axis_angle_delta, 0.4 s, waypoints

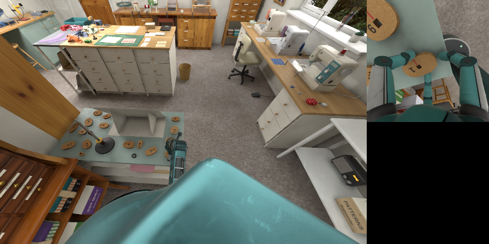R 307 -284 796, 0 0 -100, -94 35 0, 59, tips 0 -40 152, 30 17 151, -34 19 152. Base. Head -54 53. Camera 73 -60 1581, 35 -49 -80, -81 -58 0

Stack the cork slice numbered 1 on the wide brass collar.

position: 0.0 0.0 2.0; gripper: 4.3; thumb: 0.0 0.5 -0.1; index: -0.1 -0.1 0.0; middle: 0.5 -0.3 -0.1
base: 0.0 0.0 0.0
